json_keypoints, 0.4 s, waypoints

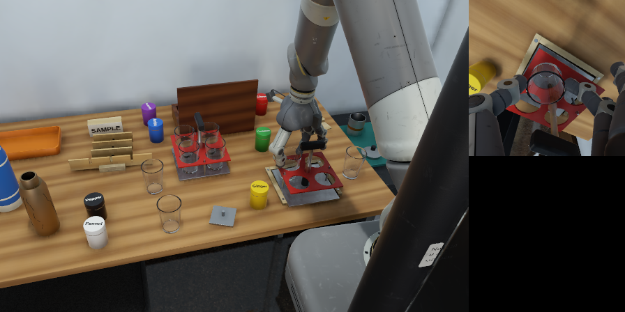R 521 33 89, 1 0 -100, 52 -85 0, 55, tips 0 -42 176, 30 98 175, 0 36 178, -30 99 174. Base. Camera -257 376 761, 75 -18 -64, -20 -98 4
{"arm": {"points": [520.0, 33.4, 209.5, 501.4, 65.2, 89.3, 540.5, 1.4, 89.7], "thumb": [0.0, -41.7, 176.0], "index": [30.3, 98.2, 174.5], "middle": [0.0, 36.5, 178.2], "ring": [-30.3, 99.1, 174.2]}, "base": [0.0, 0.0, 0.000]}

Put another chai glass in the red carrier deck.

{"arm": {"points": [520.0, 33.4, 209.5, 497.7, 71.2, 89.2, 544.3, -4.7, 89.7], "thumb": [0.0, -47.4, 176.0], "index": [30.3, 121.3, 160.1], "middle": [0.0, 45.0, 178.2], "ring": [-30.3, 121.5, 159.8]}, "base": [-0.1, 0.0, 0.000]}
